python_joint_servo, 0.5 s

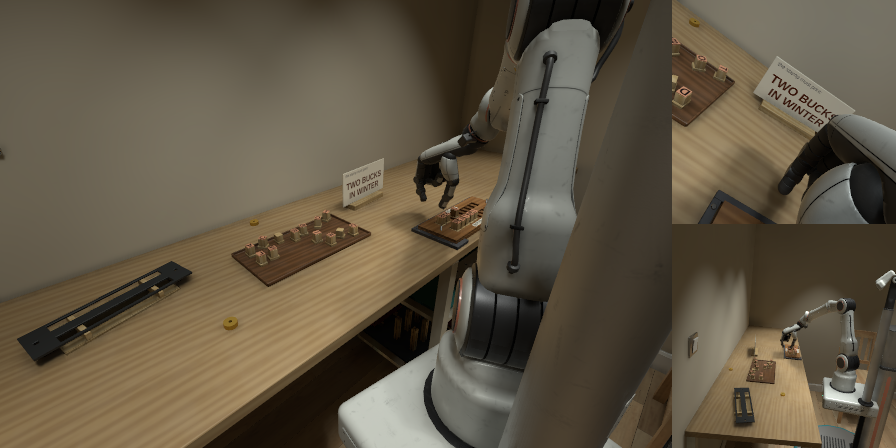R joints 52 11 107 28 57 -100, 494 -348 887, 1 0 -100, 99 12 1, 24, tips 21 34 177, 22 98 178, 9 62 101, -14 58 92, -30 56 82. Torso joints 376. Base. Camera -101 355 1264, 75 -48 -46, -54 -84 -2
arm.servo_j([0.908, 0.195, 1.866, 0.496, 1.001, -1.742])
arm.gripper.move(0.024)
arm.move_thumb(0.021, 0.034, 0.177)
arm.move_index(0.022, 0.098, 0.178)
arm.move_middle(0.009, 0.062, 0.101)
arm.move_ring(-0.014, 0.058, 0.092)
arm.move_little(-0.030, 0.056, 0.082)
torso.move(0.376)
base.move(0.000, 0.000, 0.000)

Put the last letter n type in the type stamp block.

arm.servo_j([0.676, 0.007, 2.092, 0.538, 0.781, -1.464])
arm.move_thumb(0.021, 0.035, 0.177)
arm.move_index(0.021, 0.098, 0.179)
arm.move_middle(0.009, 0.062, 0.106)
arm.move_ring(-0.014, 0.057, 0.094)
arm.move_little(-0.030, 0.056, 0.084)
